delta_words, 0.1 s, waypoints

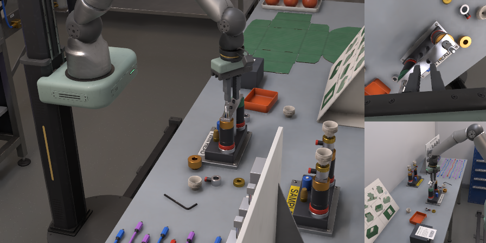R 110 812 1539, 0 100 0, -86 0 -52, 18. Base. Camera 999, -2 50 87, 100 4 0

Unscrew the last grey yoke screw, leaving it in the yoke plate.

R left 1 down 2 near 5 cw 39 B500500500
